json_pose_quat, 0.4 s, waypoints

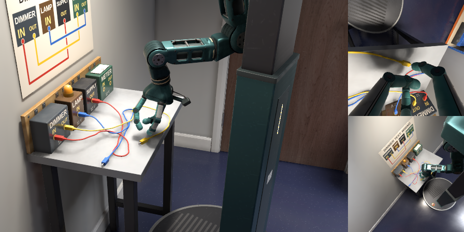R 198 146 46, 9 41 -91, 18 89 42, 30, tips 0 23 124, 20 12 153, -20 12 153. Base. Camera -400 1049 672, 43 -77 -47, -87 -50 3
{"arm": {"position": [0.198, 0.146, 0.046], "rotation": [0.023, 0.095, 0.972, 0.215], "gripper": 0.030, "thumb": [0.000, 0.023, 0.124], "index": [0.020, 0.012, 0.153], "middle": [-0.020, 0.012, 0.153]}, "base": [0.000, 0.000, 0.000]}

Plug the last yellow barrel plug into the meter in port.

{"arm": {"position": [0.196, 0.147, 0.012], "rotation": [0.019, 0.096, 0.972, 0.214], "thumb": [0.000, 0.022, 0.124], "index": [0.021, 0.012, 0.152]}}
